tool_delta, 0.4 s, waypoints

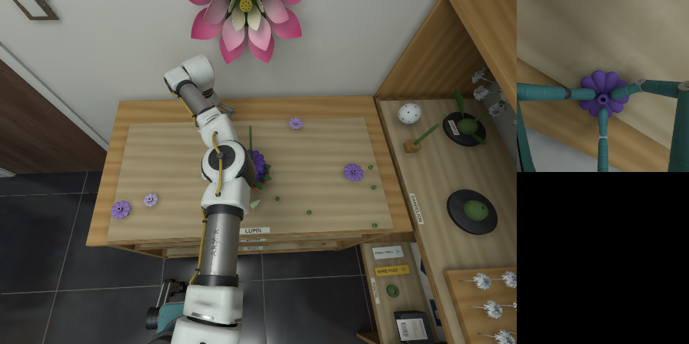R -165 827 563, 0 100 0, -99 0 -14, 27, tips 0 -20 167, 17 10 167, -17 10 168. Base. Camera 1587, 2 91 40, 100 -2 0

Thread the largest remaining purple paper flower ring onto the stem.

R500500502500500500491t500504501i496497500m504497500 B500500500
